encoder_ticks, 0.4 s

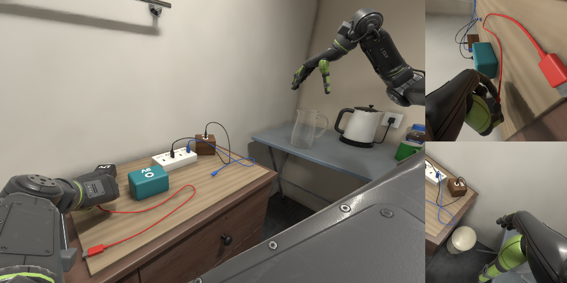R joints 70 67 -32 124 -104 103 -135, 413 -303 314, 0 0 -100, 100 0 0, 96, tips 15 -12 123, 21 106 124, 4 106 125, -13 107 122, -28 104 102. L joints 41 56 -44 69 116 -44 -126, 605 371 38, 75 2 -67, -4 100 -1, 1, tips 17 -34 107, 20 -54 109, 6 -45 62, -10 -42 56, -22 -41 51. Torso joints 402. Base. Camera 125 431 378, 67 -64 -38, -67 -74 5
2843,2808,1686,3460,859,3224,512,96,15,-12,123,21,106,124,4,106,125,-13,107,122,-28,104,102,2511,2682,1543,2833,3373,1548,613,1,17,-34,107,20,-54,109,6,-45,62,-10,-42,56,-22,-41,51,402,0,0,2048

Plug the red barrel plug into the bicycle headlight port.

2843,2808,1686,3460,859,3224,512,96,15,-12,123,21,106,124,4,106,125,-13,107,122,-28,104,102,2611,2691,1446,2868,3233,1576,914,0,18,-45,100,21,-41,101,6,-45,62,-10,-44,56,-22,-42,50,402,0,0,2048
